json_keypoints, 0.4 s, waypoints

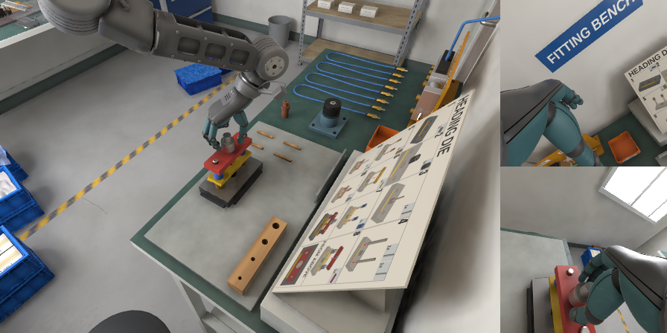R 212 -391 159, 0 -1 -100, -63 -78 1, 44, tips 15 17 125, 24 76 125, 6 76 125, -10 40 66. L 456 -57 497, 0 0 -100, -100 0 0, 96, tips 15 12 123, 21 -106 124, 4 -106 125, -13 -107 122. Camera 571 -803 658, -39 55 -74, 83 56 -3
{"right": {"points": [212.6, -389.9, 279.2, 232.3, -365.9, 159.0, 192.3, -415.5, 159.4], "thumb": [15.4, 17.4, 124.6], "index": [23.5, 76.3, 125.5], "middle": [6.0, 76.1, 125.3], "ring": [-9.8, 40.2, 65.9]}, "left": {"points": [456.5, -56.9, 616.6, 398.5, -56.9, 496.6, 514.5, -56.8, 496.6], "thumb": [15.1, 12.0, 123.1], "index": [21.1, -105.7, 124.2], "middle": [4.0, -106.3, 125.3], "ring": [-12.5, -106.8, 121.6]}}

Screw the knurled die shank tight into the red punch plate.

{"right": {"points": [211.4, -389.3, 280.0, 214.9, -358.4, 159.8, 208.1, -421.7, 160.2], "thumb": [15.4, 17.2, 124.6], "index": [23.5, 76.2, 125.5], "middle": [6.0, 76.5, 125.3], "ring": [-9.9, 40.4, 65.9]}, "left": {"points": [456.3, -57.1, 616.5, 398.3, -57.1, 496.6, 514.3, -57.0, 496.5]}}
